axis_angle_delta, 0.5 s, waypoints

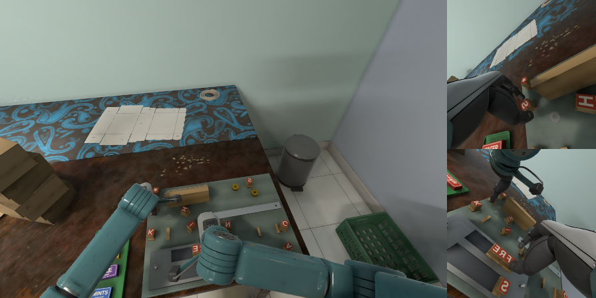R 352 -14 840, 0 0 -100, 100 0 0, 20, tips 15 22 124, 16 71 125, 6 44 74. L 510 155 792, -1 1 -100, -94 -34 1, 18, tips 15 -24 125, 16 -70 125, 6 -43 74. Base. Camera 129 -14 1420, 69 -12 -72, -18 -98 0

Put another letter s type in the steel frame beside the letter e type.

right position: 0.0 0.0 0.1; rotation: -0.42 -0.90 -0.07 0.4; gripper: 2.0; thumb: 0.0 0.0 0.0; index: 0.0 0.0 0.0; middle: 0.0 0.0 0.0
left position: 0.0 0.0 -0.4; rotation: -0.39 -0.91 0.16 0.1; gripper: 1.0; thumb: 0.0 -0.6 0.0; index: 0.0 0.7 0.0; middle: 0.0 0.0 0.0
base: -0.1 0.0 0.0
